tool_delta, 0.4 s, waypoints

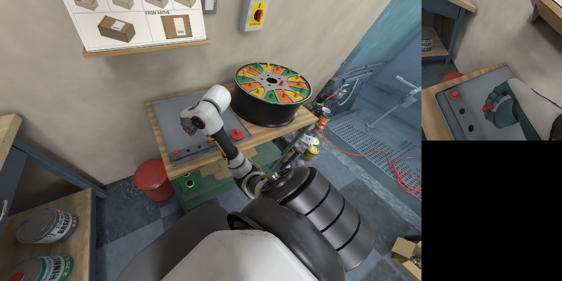R -61 452 394, 1 100 0, -79 0 62, 8, tips 16 34 124, 24 58 126, 6 57 126, -10 41 56, -22 41 51. Base. Head -40 49. Camera 1371, 4 79 61, 100 -5 0

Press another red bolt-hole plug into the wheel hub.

R402516436500501518492t501508498i500496498m499495497r500501499l501499501 B500500500 E500500
